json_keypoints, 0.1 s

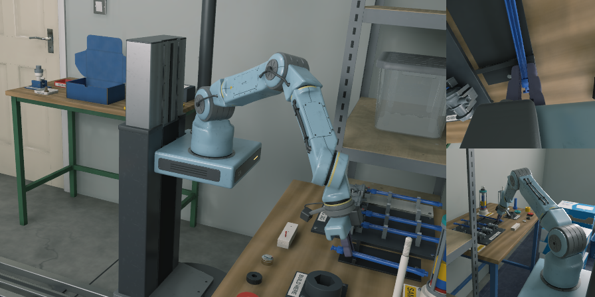R 593 -458 20, 36 -2 -93, -8 -100 -1, 10. Base. Camera 639 -1493 566, -32 89 -31, 93 36 7
{"arm": {"points": [549.7, -455.3, 131.9, 594.2, -442.9, 20.1, 592.0, -472.9, 19.9]}, "base": [0.0, 0.0, 0.000]}

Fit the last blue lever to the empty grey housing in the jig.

{"arm": {"points": [549.7, -455.5, 141.9, 594.1, -444.4, 30.1, 592.1, -471.4, 29.9]}, "base": [-0.1, 0.0, 0.000]}
